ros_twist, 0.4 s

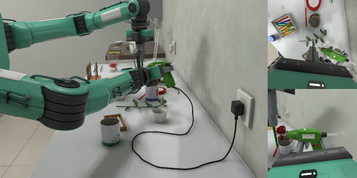R 734 241 181, 68 73 -3, 69 -62 37, 55. L 639 314 222, 1 0 -100, 85 -52 1, 1. Base. Camera 636 -802 438, -3 95 -30, 100 2 -4

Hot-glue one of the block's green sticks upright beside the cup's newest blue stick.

right_twist: {linear: {x: 0.000, y: 0.000, z: 0.000}, angular: {x: 0.00, y: 0.00, z: 0.00}}
right_gripper: {position: 0.055}
left_twist: {linear: {x: -0.019, y: 0.172, z: -0.081}, angular: {x: -0.01, y: 0.00, z: 0.56}}
left_gripper: {position: 0.000}
cmd_vel: {linear: {x: 0.000, y: 0.000}, angular: {z: 0.000}}
